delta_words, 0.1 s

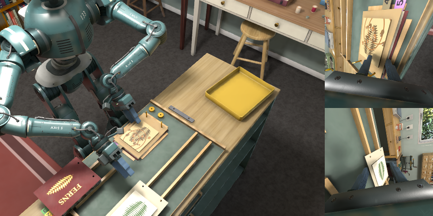R -127 983 520, 66 50 -56, 38 -87 -32, 60. L -121 1036 803, 50 75 -42, -58 66 48, 39. Base. Camera 1085, 0 76 65, 100 0 0

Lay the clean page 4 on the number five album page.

R right 0 L left 2 up 3 away 2 tipnear 6 tipright 7 B500500500
